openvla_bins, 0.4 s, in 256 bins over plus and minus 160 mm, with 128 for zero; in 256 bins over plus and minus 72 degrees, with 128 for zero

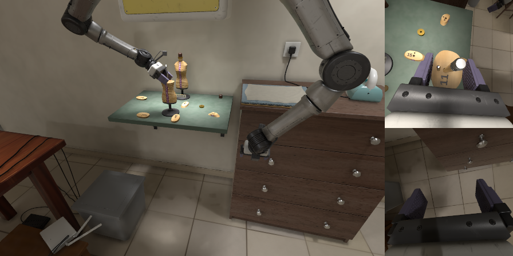R 281 119 873, 16 41 90, 97 10 -22, 94. L -139 -274 1066, 76 63 16, -24 50 -83, 57. Base. Camera 1340, -3 -86 -51

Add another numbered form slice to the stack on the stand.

128 128 128 128 128 128 255 128 128 128 128 128 128 184 128 128 128
